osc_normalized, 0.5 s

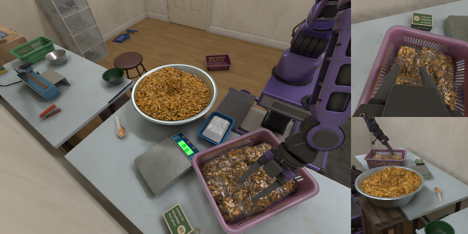R -9 536 821, 25 50 -83, 91 -42 2, 48. Camera 55 752 1356, 41 -47 -78, -81 -58 -7

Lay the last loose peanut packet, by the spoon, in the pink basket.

[-0.002, -0.007, 0.128, 0.000, 0.000, 0.000, -1.00]
